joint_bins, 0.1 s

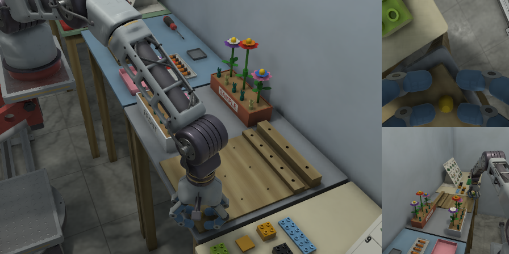R joints 71 66 59 0 56 140, 528 -692 14, 0 1 -100, -86 50 0, 21, tips 18 -19 131, 18 18 130, -18 19 130, -18 -18 130. Torso joints 408. Base. Camera 286 -1161 734, 33 69 -64, 90 -43 0

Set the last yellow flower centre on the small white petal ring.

128 128 128 128 128 128 45 128 128 128 128 128 128 128 128 128 128 128 128 128 128 128 128
